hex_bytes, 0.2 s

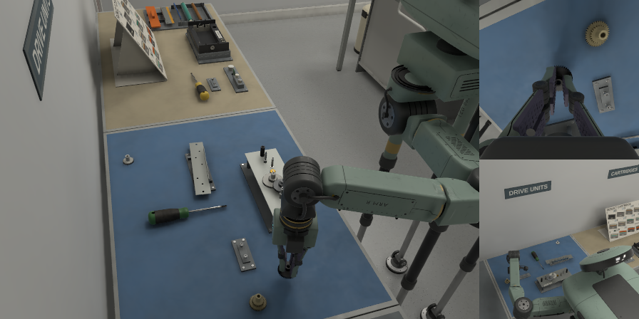R 123 752 527, 0 100 0, -100 0 7, 9. Base. Camera 814, 2 66 76, 100 -2 0

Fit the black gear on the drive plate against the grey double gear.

60081F6DB7FC8057D5EEE800800800
